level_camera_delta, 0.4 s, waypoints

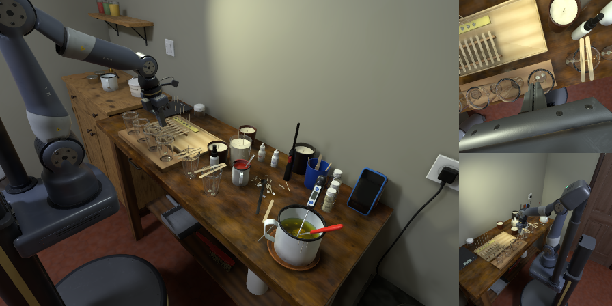R -233 441 882, 14 98 13, 70 0 -71, 0. Base. Camera 618, 2 54 84, 100 -4 0

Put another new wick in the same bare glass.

R500526500 B500500500
